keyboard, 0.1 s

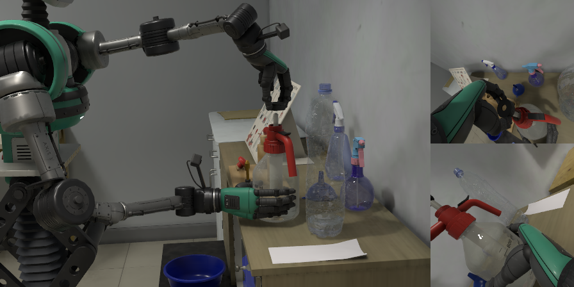R 128 399 1305, 84 0 54, 54 -2 -84, 96, tips 15 -15 121, 21 108 122, 5 108 123, -13 106 122, -27 104 102. L 136 190 1317, 0 100 -1, -67 -1 -74, 35, tips 16 -21 124, 24 -72 125, 7 -70 125, -10 -43 56, -22 -41 51. Base. Camera 1331, -1 21 98, 100 5 0

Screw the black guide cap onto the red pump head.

R> x3 L> s1 q1 x15
